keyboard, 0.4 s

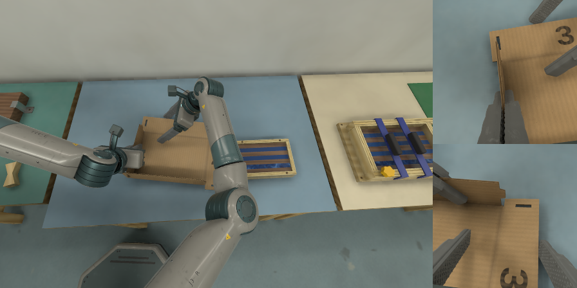R -179 661 373, -65 76 -5, 7 12 99, 102. L -265 658 289, -1 82 57, 100 6 -8, 2. Base. Camera 696, 2 91 42, 100 -2 0

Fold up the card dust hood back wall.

R> d1 r30 s18 x2 L> x2
